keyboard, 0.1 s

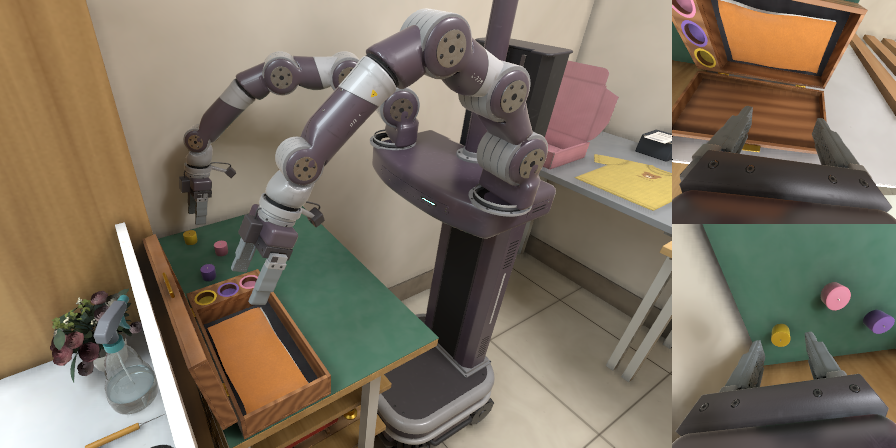R -390 620 992, -16 98 -11, 54 0 -84, 58. L -144 466 534, -40 89 -22, 49 0 -87, 85. Base. Camera 710, 0 55 84, 100 -1 0

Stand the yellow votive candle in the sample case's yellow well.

R> f2 w1 L> f2
